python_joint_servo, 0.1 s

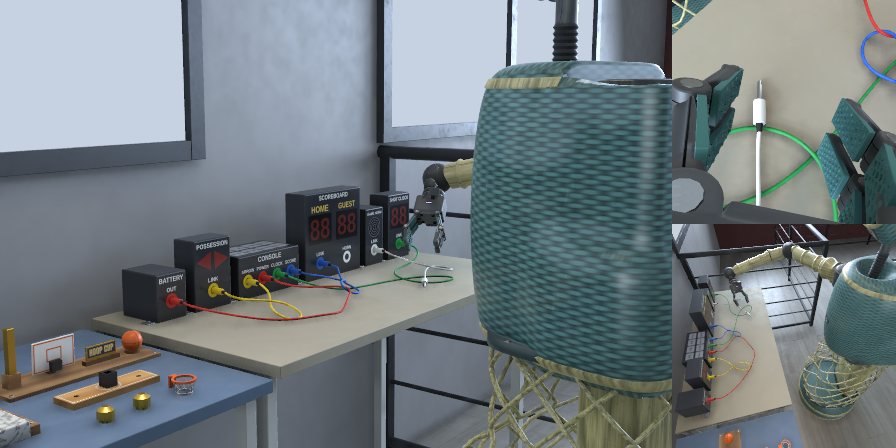R joints 88 59 80 80 137 87 -105, 737 -376 107, -35 64 -68, 88 48 0, 70. Torso joints 621. Base. Camera -850 1317 515, 74 -65 -15, -66 -75 0
arm.servo_j([1.529, 1.036, 1.388, 1.389, 2.396, 1.526, -1.834])
arm.gripper.move(0.070)
torso.move(0.621)
base.move(0.000, 0.000, 0.000)

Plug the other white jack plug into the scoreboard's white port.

arm.servo_j([1.520, 1.004, 1.377, 1.382, 2.367, 1.606, -1.937])
